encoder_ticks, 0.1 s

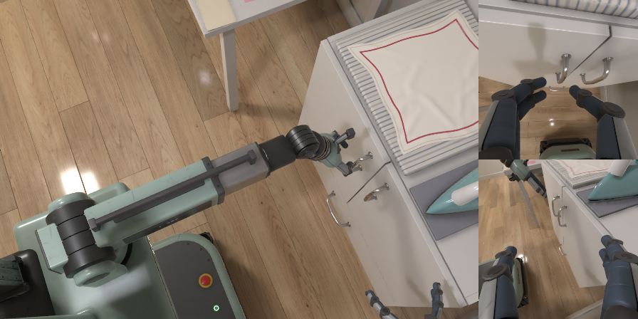R joints 22 89 151 54 -93 -2, 640 -194 857, 25 77 -58, 95 -32 -3, 126, tips 0 -75 146, 12 74 147, -12 74 147. L joints 3 85 89 10 -52 83, 689 166 763, 54 -11 -83, -4 -99 10, 35, tips 0 26 145, 12 -26 147, -12 -26 147. Torso joints 504. Camera 313 -77 2022, 9 26 -96, 92 -39 -2
2296,3056,151,2664,994,2031,126,0,-75,146,12,74,147,-12,74,147,2077,3011,89,2157,1456,2998,35,0,26,145,12,-26,147,-12,-26,147,504

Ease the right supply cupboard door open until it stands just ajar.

2296,3056,151,2664,994,2031,126,0,-75,146,12,74,147,-12,74,147,1999,2985,81,2130,1510,2962,15,0,11,140,12,-15,144,-12,-15,144,504
